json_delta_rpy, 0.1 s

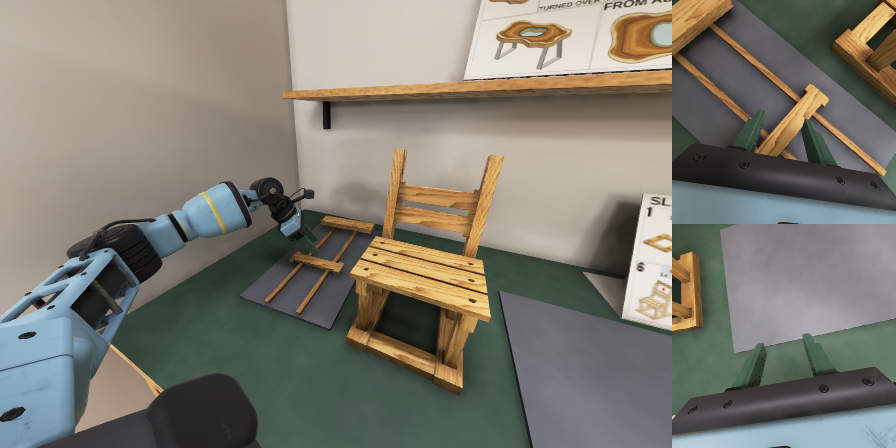R 456 -214 150, 55 16 -82, 27 -96 -1, 52. L 582 511 81, 46 -31 -83, -64 -77 -6, 52. Base. Head 43 26. Camera 202 63 435, 66 61 -44, 68 -73 0

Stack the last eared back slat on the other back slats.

{"left": {"position": {"x": -1.7, "y": 1.0, "z": 1.1}, "rotation": {"roll": 0.2, "pitch": 0.9, "yaw": -3.8}}}
